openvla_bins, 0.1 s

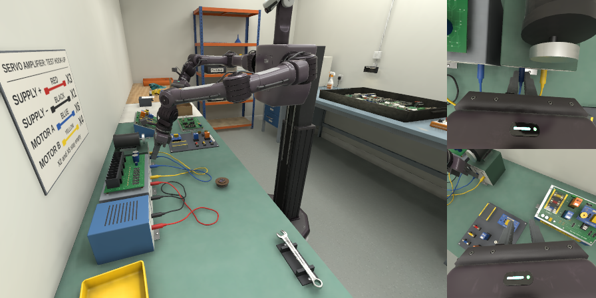R -299 -299 1290, -41 90 -16, -79 -27 55, 32. L -316 30 978, -39 88 28, -31 -41 86, 11. Base. Camera 505, 0 -91 -43

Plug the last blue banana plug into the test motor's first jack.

128 128 128 128 128 128 75 128 128 128 128 128 128 65 128 128 128
